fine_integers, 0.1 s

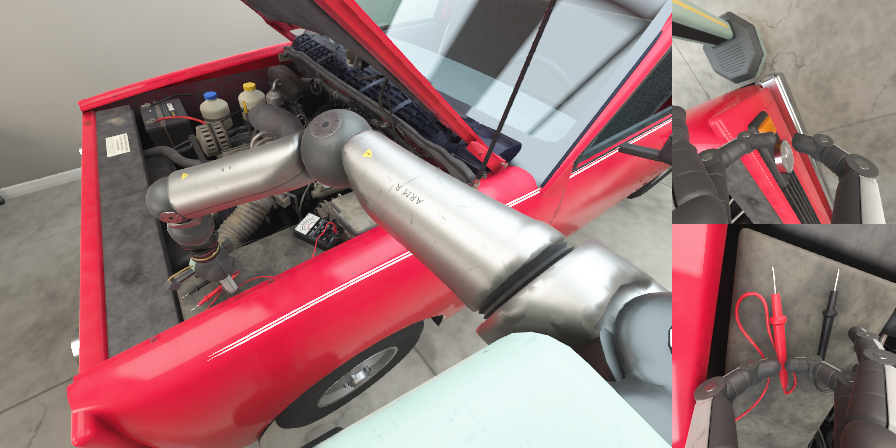R 564 71 1022, 5 3 -100, 90 44 6, 3, tips 0 -13 128, 23 78 145, 0 8 130, -23 89 140. L 368 553 1130, -6 -16 -99, 37 91 -17, 15, tips 0 17 129, 23 -102 129, 0 -16 130, -23 -102 129. Base. Head -25 48. Camera 127 -29 1643, 60 -29 -74, -42 -91 0
56369,7094,102176,16511,26415,767,259,0,-1251,12841,2303,7849,14455,0,778,13026,-2303,8850,14039,36839,55350,113043,-5955,-30462,2664,1550,0,1738,12876,2303,-10244,12894,0,-1582,13039,-2303,-10215,12919,0,0,0,-4368,8361

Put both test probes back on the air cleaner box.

56323,7093,101832,16504,26426,794,0,0,-405,12348,2303,7856,14448,0,-511,12233,-2303,8970,13952,36831,55344,113060,-5954,-30462,2663,1592,0,1707,12864,2303,-10252,12885,0,-1599,13051,-2303,-10222,12910,0,13,6,-4373,8362
